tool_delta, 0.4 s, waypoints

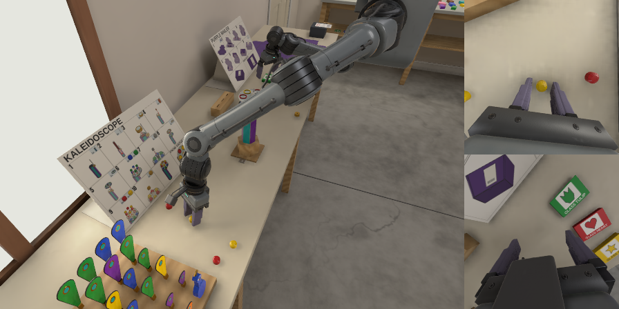R 179 685 1403, -11 98 15, 84 1 55, 94. L -132 757 542, -14 98 -11, -61 0 79, 38. Base. Camera 778, 0 67 74, 100 1 0

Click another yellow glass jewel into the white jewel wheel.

R500500500 L500500501500500500462 B500500500
